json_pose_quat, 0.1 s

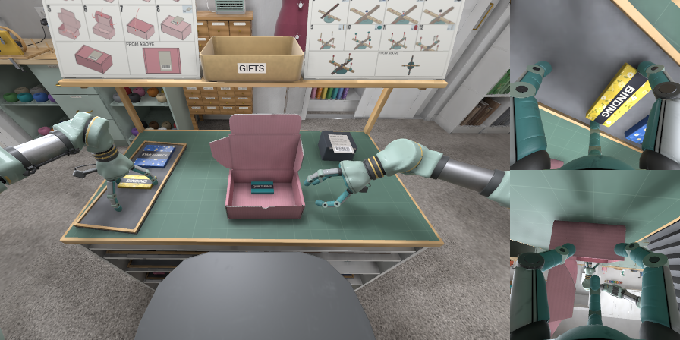R 467 -184 84, 6 79 -61, -90 32 31, 66, tips 0 -41 146, 36 21 147, -35 20 147. L 511 432 23, -5 1 -100, 54 84 -2, 137, tips 0 75 146, 66 -38 146, -67 -39 146. Base. Head 0 46. Camera 106 0 545, 69 0 -72, 0 -100 0
{"right": {"position": [0.467, -0.184, 0.084], "rotation": [0.256, -0.463, 0.770, 0.357], "gripper": 0.066, "thumb": [0.000, -0.041, 0.146], "index": [0.036, 0.021, 0.147], "middle": [-0.035, 0.020, 0.147]}, "left": {"position": [0.511, 0.432, 0.023], "rotation": [0.024, -0.280, -0.960, 0.004], "gripper": 0.137, "thumb": [0.000, 0.075, 0.146], "index": [0.066, -0.038, 0.146], "middle": [-0.067, -0.039, 0.146]}, "base": [0.000, 0.000, 0.000], "head": [0.001, 0.803]}

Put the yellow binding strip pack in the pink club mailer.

{"right": {"index": [0.036, 0.020, 0.146], "middle": [-0.035, 0.020, 0.146]}, "left": {"gripper": 0.125, "thumb": [0.000, 0.078, 0.146], "index": [0.055, -0.032, 0.146], "middle": [-0.066, -0.038, 0.146]}, "head": [0.002, 0.803]}
